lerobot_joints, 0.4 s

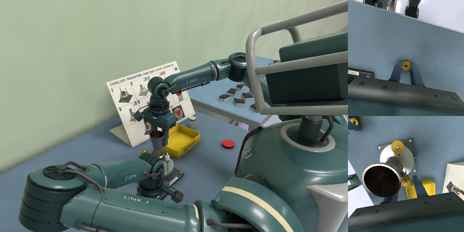R joints 110 18 -106 85 -70 82 -28, 486 -43 136, 0 1 -100, 100 3 0, 37. L joints 111 38 -127 126 -90 62 -97, 346 147 13, 0 0 -100, -1 100 0, 22. Torso joints 357. Base. Camera -29 497 672, 55 -67 -50, -77 -64 0
{"right_j1.pos": 109.7, "right_j2.pos": 17.5, "right_j3.pos": -106.1, "right_j4.pos": 85.2, "right_j5.pos": -70.2, "right_j6.pos": 81.6, "right_j7.pos": -28.3, "right_grip.pos": 34, "left_j1.pos": 111.3, "left_j2.pos": 37.8, "left_j3.pos": -126.7, "left_j4.pos": 126.0, "left_j5.pos": -89.6, "left_j6.pos": 61.6, "left_j7.pos": -96.8, "left_grip.pos": 20, "t1.pos": 357.1, "forward.pos": 0.0, "left.pos": 0.0, "turn_left.pos": 0.0}

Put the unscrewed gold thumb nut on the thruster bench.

{"right_j1.pos": 109.7, "right_j2.pos": 17.6, "right_j3.pos": -106.1, "right_j4.pos": 85.3, "right_j5.pos": -70.2, "right_j6.pos": 81.6, "right_j7.pos": -28.3, "right_grip.pos": 11, "left_j1.pos": 111.2, "left_j2.pos": 37.8, "left_j3.pos": -126.7, "left_j4.pos": 126.1, "left_j5.pos": -89.8, "left_j6.pos": 61.6, "left_j7.pos": -96.7, "left_grip.pos": 34, "t1.pos": 356.9, "forward.pos": 0.0, "left.pos": 0.0, "turn_left.pos": 0.0}
